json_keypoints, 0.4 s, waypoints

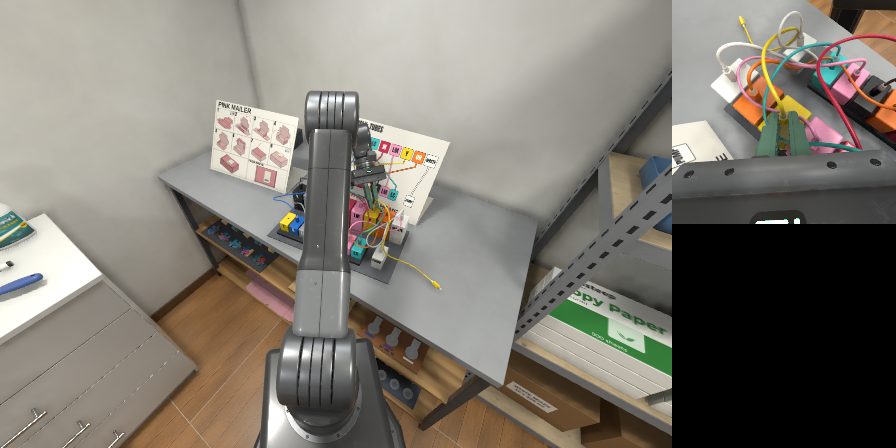R 556 -211 113, -64 -13 -75, -19 98 -1, 10. Base. Head -7 44. Camera -87 -10 672, 71 -9 -70, -12 -99 0
{"arm": {"points": [632.9, -194.8, 203.9, 558.5, -225.2, 113.6, 552.8, -196.2, 113.4]}, "base": [0.0, 0.0, 0.000], "head": [-0.120, 0.774]}

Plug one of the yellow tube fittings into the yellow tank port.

{"arm": {"points": [631.9, -195.2, 206.0, 559.5, -230.9, 114.9, 551.7, -191.0, 114.5]}, "base": [0.0, -0.1, 0.000]}
